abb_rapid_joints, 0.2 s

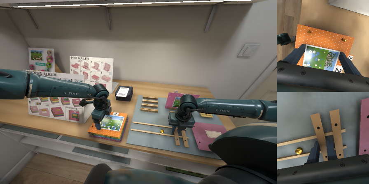R joints 44 81 -66 131 -109 79 -101, 302 -322 27, -1 0 -100, -48 -88 1, 19. L joints 108 6 -129 86 -75 62 132, 487 50 61, 10 15 -98, 87 -50 1, 94. Torso joints 369. Base. Camera 111 -30 511, 75 -27 -61, -34 -94 0
T_ROB_R: MoveAbsJ [43.9,81.3,-65.7,130.7,-108.8,78.6,-101.2], vmax, fine, tool0;
T_ROB_R: g_MoveTo 18.9;
T_ROB_L: MoveAbsJ [107.8,5.6,-129.5,86.1,-75.1,61.9,131.6], vmax, fine, tool0;
T_ROB_L: g_MoveTo 94.0;
Set_torso [369.1];
Set_base [0.0,0.0,0.0];

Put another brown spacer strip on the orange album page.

T_ROB_R: g_MoveTo 0.0;
T_ROB_L: MoveAbsJ [106.8,6.0,-128.9,85.9,-76.2,62.2,131.9], vmax, fine, tool0;
T_ROB_L: g_MoveTo 84.1;
